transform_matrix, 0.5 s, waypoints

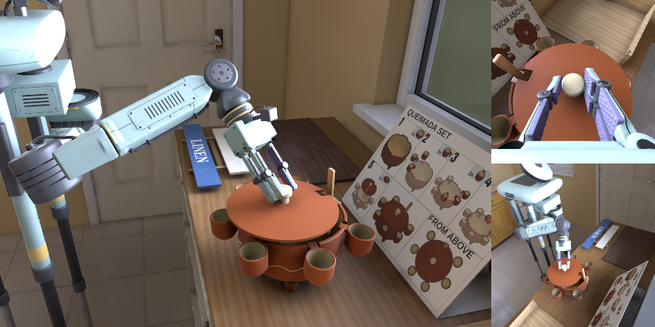R 648 -404 205, 38 -60 -70, -84 -55 1, 35. Base. Camera 420 -1077 629, 20 86 -47, 97 -22 1
matrix: 0.389 -0.837 0.384 0.648 -0.581 -0.547 -0.603 -0.404 0.715 0.011 -0.699 0.205; gripper: 0.035
base: 0.000 0.000 0.000

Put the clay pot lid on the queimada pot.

matrix: 0.388 -0.837 0.386 0.654 -0.579 -0.548 -0.604 -0.401 0.717 0.011 -0.697 0.207; gripper: 0.024
